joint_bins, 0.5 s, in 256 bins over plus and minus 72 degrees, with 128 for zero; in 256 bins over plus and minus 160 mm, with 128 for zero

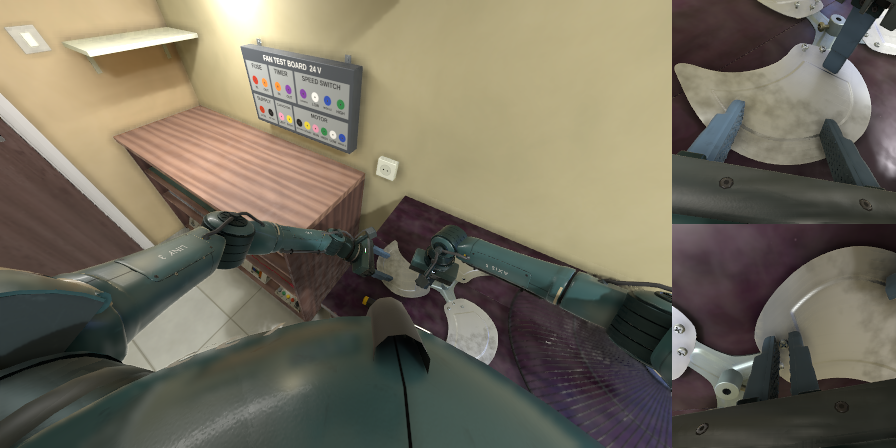R joints 55 32 -87 78 -117 69 -112, 466 -177 769, 1 0 -100, 30 95 0, 11. L joints 58 9 -110 46 -9 29 -111, 503 -68 767, 12 -82 -55, -99 -14 0, 72. Torso joints 469. Base. Head 11 49. Camera 103 16 1395, 65 13 -75, 20 -98 0

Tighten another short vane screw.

134 128 118 128 134 123 51 25 128 128 128 128 128 128 128 168 128 128 128 128 128 128
